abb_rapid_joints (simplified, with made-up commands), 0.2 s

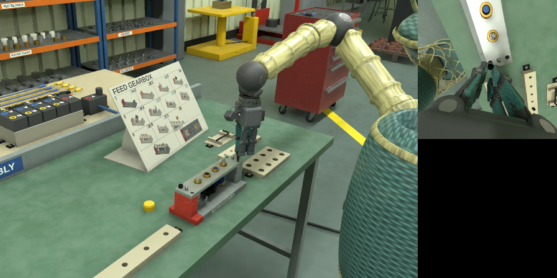R joints 125 28 77 121 -62 -79 30, 525 38 955, 0 0 -100, 84 -55 0, 12. Torso joints 453. Base. Camera -39 1022 1527, 52 -73 -44, -80 -60 4
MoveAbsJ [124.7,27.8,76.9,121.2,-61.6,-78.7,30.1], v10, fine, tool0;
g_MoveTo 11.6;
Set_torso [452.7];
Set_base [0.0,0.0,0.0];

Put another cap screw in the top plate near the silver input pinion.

MoveAbsJ [124.4,27.7,76.4,121.5,-62.1,-78.2,30.3], v40, fine, tool0;
g_MoveTo 0.0;
